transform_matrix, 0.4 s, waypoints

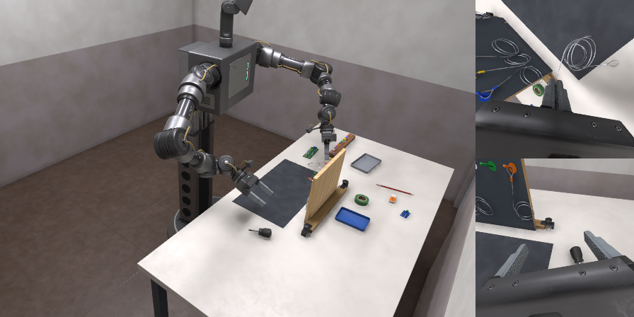R 488 -406 124, 91 0 -41, 11 -96 25, 110. L 612 30 126, 30 -45 -84, -18 84 -52, 3. Base. Camera 875 -1485 1031, -37 76 -54, 88 47 6
right matrix: 0.397 0.113 0.911 0.488 0.272 -0.962 0.001 -0.406 0.877 0.247 -0.413 0.124; gripper: 0.110
left matrix: -0.935 -0.181 0.305 0.612 -0.309 0.837 -0.452 0.030 -0.173 -0.517 -0.838 0.126; gripper: 0.003
base: 0.000 0.000 0.000

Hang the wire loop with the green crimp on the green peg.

right matrix: 0.398 0.112 0.911 0.488 0.271 -0.962 0.000 -0.406 0.877 0.247 -0.413 0.124
left matrix: -0.790 0.267 0.551 0.593 -0.149 0.789 -0.596 -0.092 -0.594 -0.553 -0.584 0.165; gripper: 0.000
